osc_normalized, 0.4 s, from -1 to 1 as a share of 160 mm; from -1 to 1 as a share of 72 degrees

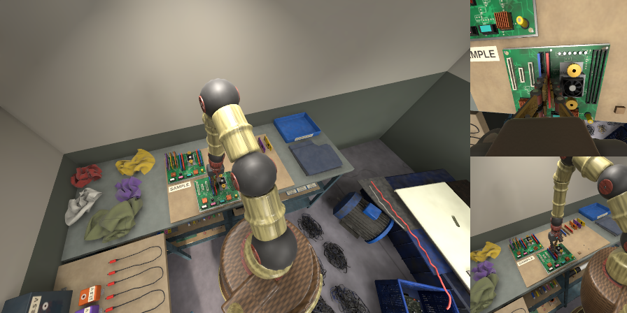R 511 -74 69, 5 13 -99, -35 -93 -14, 4. Base. Camera 35 144 1045, 46 -37 -81, -63 -78 0

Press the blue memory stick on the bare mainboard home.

[0.002, 0.013, -0.009, -0.025, 0.006, 0.001, 1.00, 0.000, 0.000, 0.000]
